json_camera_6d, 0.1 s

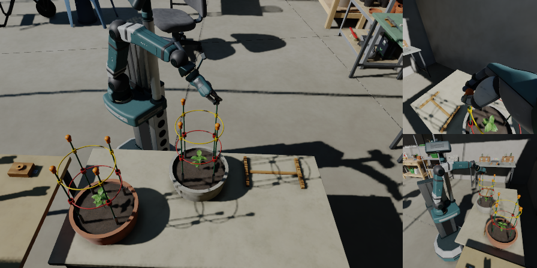R 73 -153 1247, 63 44 64, 21 70 -68, 8, tips 14 33 124, 23 54 125, 6 57 125. Base. Camera 1911, 2 -70 -71
{"arm": {"position": [0.073, -0.153, 1.247], "rotation": [0.749, -0.562, -0.351, 0.210, 0.703, -0.679], "gripper": 0.008, "thumb": [0.014, 0.033, 0.124], "index": [0.023, 0.054, 0.125], "middle": [0.006, 0.057, 0.125]}, "base": [0.000, 0.000, 0.000]}

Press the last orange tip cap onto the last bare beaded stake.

{"arm": {"position": [0.073, -0.152, 1.247], "rotation": [0.749, -0.562, -0.351, 0.209, 0.703, -0.679], "gripper": 0.000, "thumb": [0.013, 0.041, 0.122], "index": [0.023, 0.052, 0.124], "middle": [0.006, 0.050, 0.122]}, "base": [0.000, 0.000, -0.001]}
